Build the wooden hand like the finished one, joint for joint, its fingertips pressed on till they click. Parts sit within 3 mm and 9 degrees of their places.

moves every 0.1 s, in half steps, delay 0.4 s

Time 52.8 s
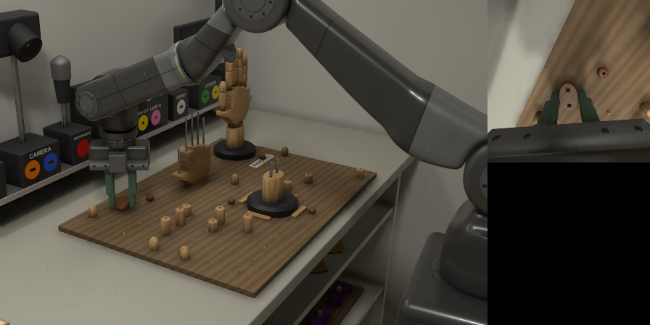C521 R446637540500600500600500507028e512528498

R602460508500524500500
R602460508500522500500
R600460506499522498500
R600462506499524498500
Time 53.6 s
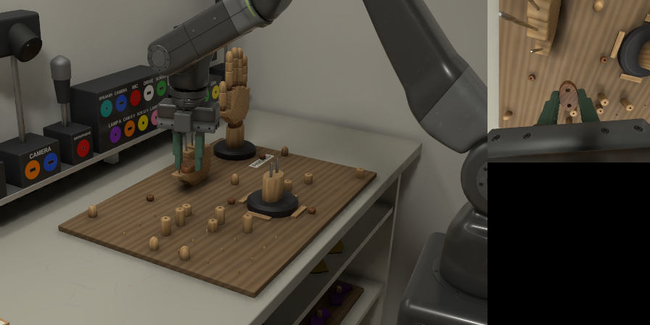C521 R484617543500600500597500476028e538499497

R593472507500520500500
R584486504500518500500
R561502504500512497500
R531518501500506497500
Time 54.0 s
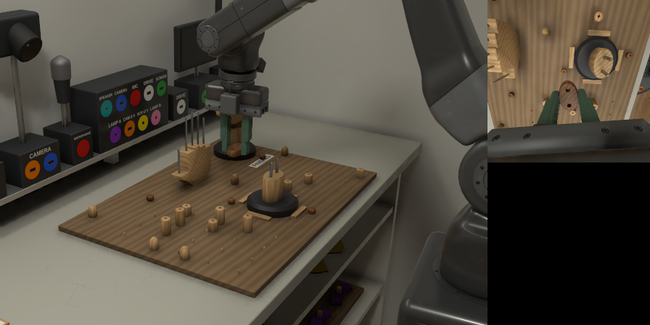C521 R506608545500600500591500460028e554488494

R510522500
hold
hold
hold
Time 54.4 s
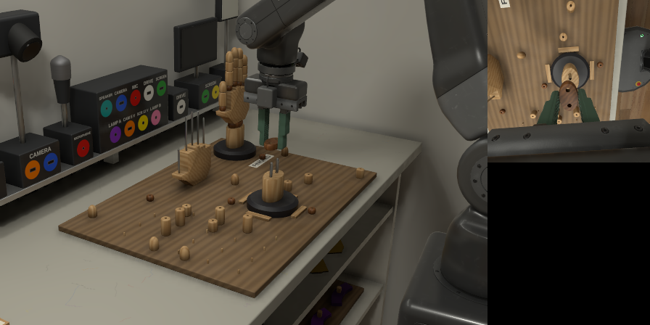C521 R520609546500600500587500451028e561485494

R500508497
R500518497
R502522499
R502522499
